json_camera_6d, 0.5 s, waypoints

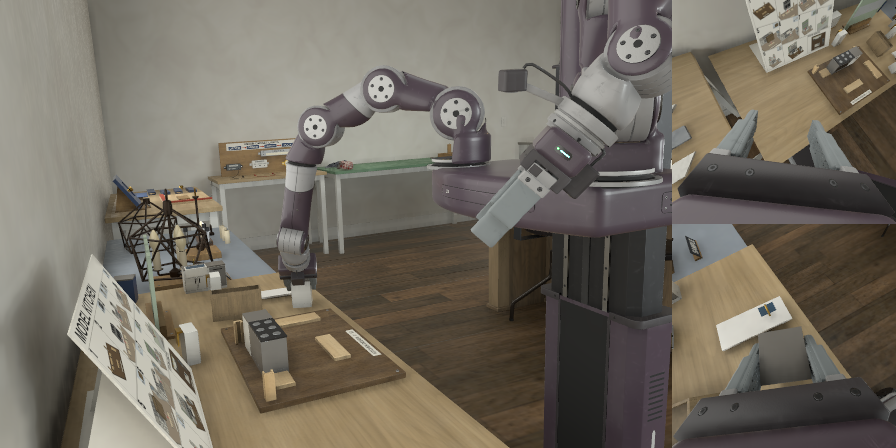R -94 162 1435, 3 56 83, 100 -6 0, 56. L 175 -1 602, -59 73 35, 32 -19 93, 71. Base. Camera 1276, -5 -98 -19
{"right": {"position": [-0.094, 0.162, 1.435], "rotation": [-0.047, -0.829, 0.557, 0.998, -0.058, -0.002], "gripper": 0.056}, "left": {"position": [0.175, -0.001, 0.602], "rotation": [-0.746, -0.656, 0.119, 0.318, -0.193, 0.928], "gripper": 0.071}, "base": [0.000, 0.000, 0.000]}

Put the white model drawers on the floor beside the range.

{"right": {"position": [-0.065, 0.141, 1.375], "rotation": [0.168, -0.819, 0.549, 0.958, 0.004, -0.288], "gripper": 0.046}, "left": {"position": [0.175, -0.001, 0.602], "rotation": [-0.746, -0.655, 0.120, 0.318, -0.192, 0.928], "gripper": 0.071}, "base": [0.000, 0.000, 0.000]}
